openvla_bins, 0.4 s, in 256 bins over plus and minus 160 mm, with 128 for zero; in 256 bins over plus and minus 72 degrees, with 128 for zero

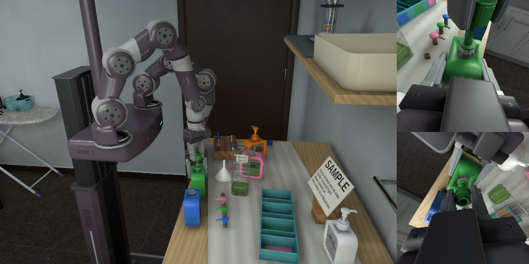R -5 95 1206, 3 92 40, 77 -27 57, 31. L -2 173 1250, 9 69 -72, -100 8 -5, 58. Base. Camera 742, -3 -92 -40

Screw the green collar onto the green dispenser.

129 147 136 128 128 128 0 128 128 128 128 128 128 132 128 128 128
